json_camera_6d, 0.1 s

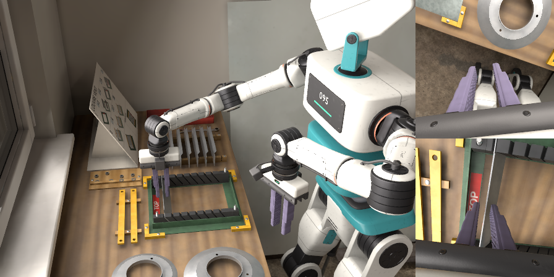R -153 183 1780, 2 85 52, 99 -8 9, 20. L 192 228 1387, 1 85 52, -57 -43 70, 31. Base. Camera 1135, -1 -85 -52
{"right": {"position": [-0.153, 0.183, 1.780], "rotation": [-0.115, -0.518, 0.847, 0.993, -0.078, 0.088], "gripper": 0.020}, "left": {"position": [0.192, 0.228, 1.387], "rotation": [-0.822, 0.306, -0.480, -0.569, -0.425, 0.704], "gripper": 0.031}, "base": [0.000, 0.000, 0.000]}

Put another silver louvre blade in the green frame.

{"right": {"position": [-0.153, 0.175, 1.776], "rotation": [-0.113, -0.519, 0.847, 0.993, -0.077, 0.086], "gripper": 0.020}, "left": {"position": [0.192, 0.228, 1.387], "rotation": [-0.822, 0.306, -0.480, -0.569, -0.425, 0.704], "gripper": 0.031}, "base": [0.000, 0.000, 0.000]}
